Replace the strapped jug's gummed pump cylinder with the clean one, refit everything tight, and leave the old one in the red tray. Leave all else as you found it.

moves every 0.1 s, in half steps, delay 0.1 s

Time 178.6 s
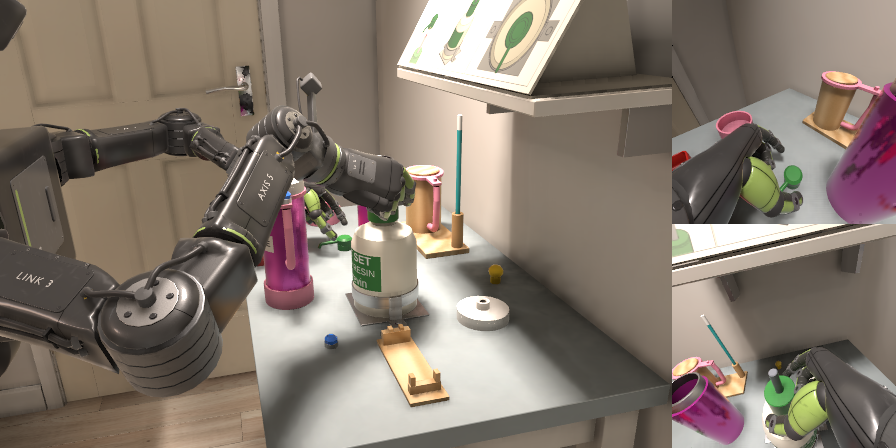C520 R515565454510568572599501485038t515510624i515583625m506543569r490541559l478540554e457563359 L496598516559579482471500404040t514491624i515415625m506457574r490460566l479461560e412555559

R511494500503426501500r500500502l500500503
R510494503504426500500r500500502
R503496503504438499500r500500502
R499496503503458497500r500500502l500500502
R498496501501478497500
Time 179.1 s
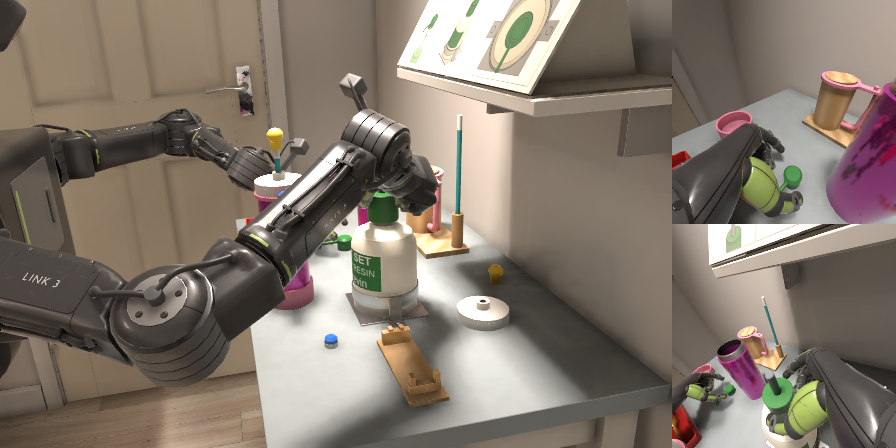C520 R516564454464567565588501548035t515512624i515582625m506543574r490540565l478539558e460564365 L496598517559579482471500404040t514491624i515415625m506457574r490460566l479461560e412555559

hold
hold
hold
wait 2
R497498499500502500500t500508500i500492500
R497498499500506500500t500512500i500488500
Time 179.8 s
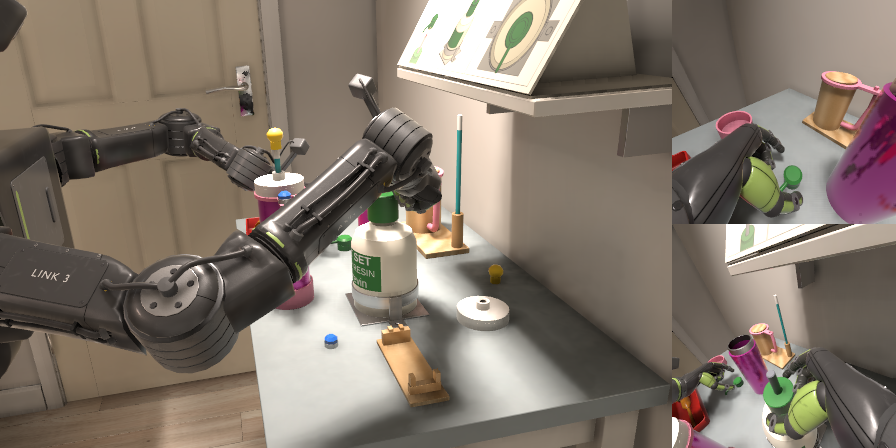C520 R516564454458567561583500556035t515512624i515582625m506543574r490540566l478539560e461563368 L496598517559579482471500404040t514491624i515415625m506457574r490460566l479461560e412555559

R497498499500514500500t500511500i500488500
R495498498500524500500t501500500i500497500
R494500496498544501500t502515497i502486497m500500499r500500499l501500498
R490500497498562501500t503530492i504472491m500500497r500500497
R486500497499570498500t504541486i505463486l501500497e486494463
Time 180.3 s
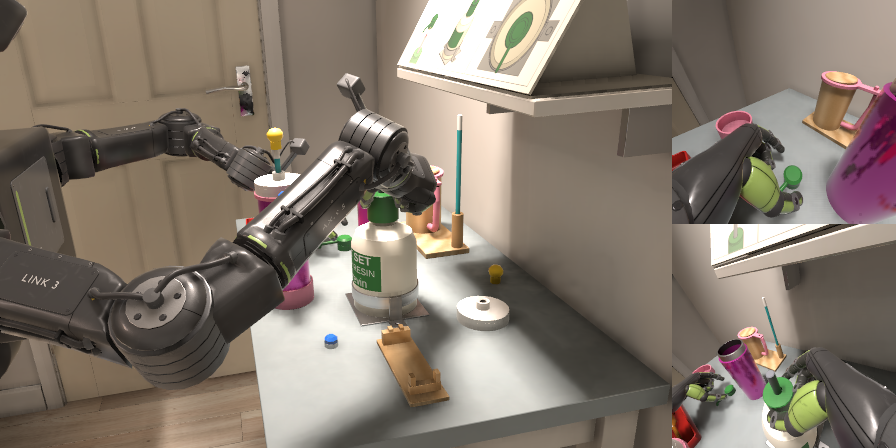C520 R516564454471568568592501538028t515516625i515574626m506543574r490540566l478539560e459564361 L496598517559579482471500404040t514491624i515415625m506457574r490460566l479461560e412555559

R487500499500572500500t504539487i505464486m500500497r500500497
R487498501500574500500t504540486i504461484m500500497r500500497l501500497
R489498504499580498500m500500497r500500497
R489498504497588499500t506539486m500500497r500500497l500501498
R491498505499578498500m500500497r500500497l500500498
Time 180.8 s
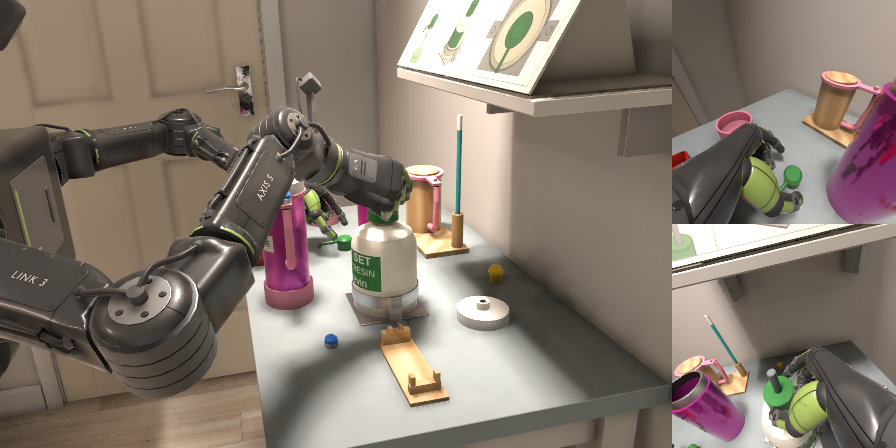C520 R514564454525568569594500466024t511520624i518575626m506543568r490540561l479539555e460561363 L496598516559579482471500404040t514491624i515415625m506457574r490460566l479461560e412555559

R496500506499554498500t510538487m500500497l500500498
R499500503499530498500t512537488m500500497r500501497l500501498
Rt515536488
hold
Rt516537487m500501499r499501499l500501499
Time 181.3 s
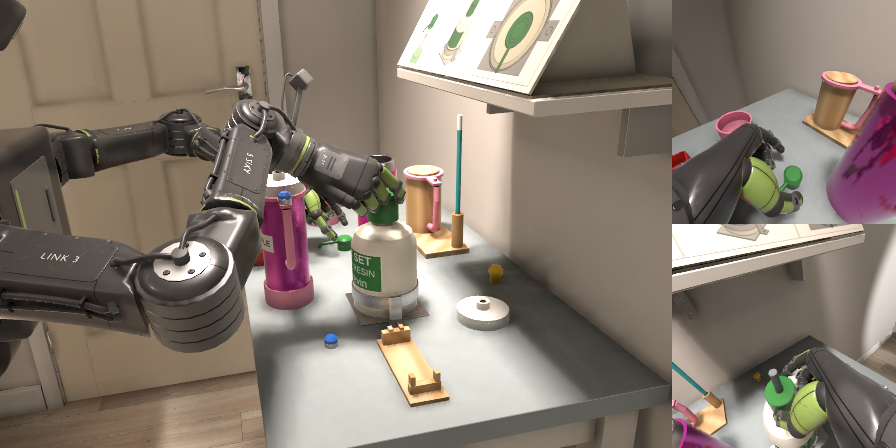C520 R514564455545567558579501438023t508521623i520575626m506543564r490541557l479540552e462560372 L496598517559579482471500404040t514491624i515415625m506457574r490460566l479461560e412555559

Rt516535489 Lt500497500i500502500
Rt508518497i499480495 L501502497t500494500i500506500
R499498498499502498500t499500500i500501500m500499501r501499500l500499501 L502512495500498500500
Rt499498500i500502500 L504520494500496500500t500496500i500506500
R499500498499506498500t500496500i500504500 L508524493502494499500t500497500i500505500
R499500498499504498500t503488500i499511500m500500503r500499502l501500502 L508522493t500497500i500505500
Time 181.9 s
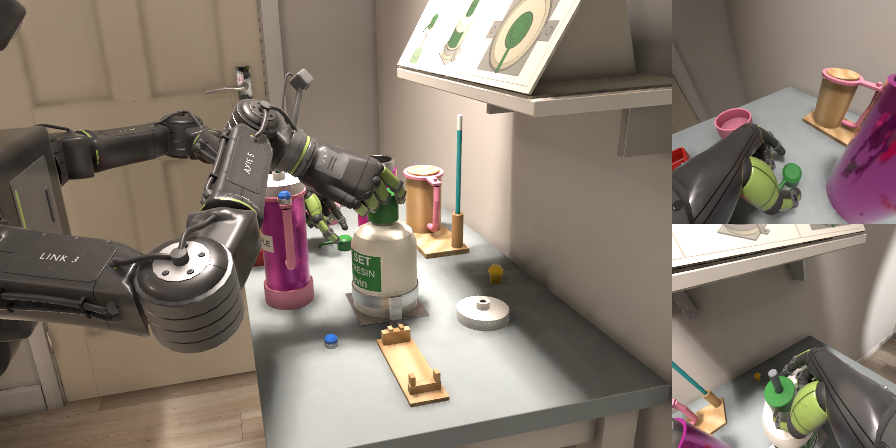C520 R514564454545568558579500438027t507518623i520577626m506543564r491541557l478541552e462560372 L497601516559579483472500404032t514486624i515421625m506457574r490460566l479461560e413557558

Rt506487500i497511499m500500506r499501505l501499504 L505516496500496500500t500497500i500504500
R497494497500498500500t507491501i497505499m500500506r499500505l500499503 L501508497t501496500i500504500
R492490495t505498501i497500499m500500506 Lt501496500i500504500
R485482484499502498500t502502501r500500502l500500502e498488490 Lt500496500i500504500
R477472474499504498500m500501503r500500502e497482482 Lt500496500i500504500
